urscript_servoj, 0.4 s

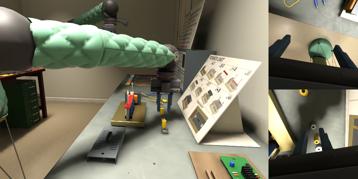R joints 101 20 -103 72 -78 85 -36, 936 -26 860, 0 0 -100, 100 -6 0, 30. L joints 132 56 -111 110 116 -96 51, 671 310 1092, 0 1 -100, 0 -100 -1, 110. Torso joints 474. Camera 841 -711 1107, -4 97 -24, 100 4 1
servoj([1.7615, 0.3455, -1.7890, 1.2621, -1.3559, 1.4768, -0.6279]) # right
rq_move(186) # right
servoj([2.3109, 0.9753, -1.9401, 1.9248, 2.0186, -1.6817, 0.8961]) # left
rq_move(1) # left
set_torso([0.474])

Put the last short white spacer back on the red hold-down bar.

servoj([1.7241, 0.3453, -1.8005, 1.2653, -1.3812, 1.4426, -0.6237]) # right
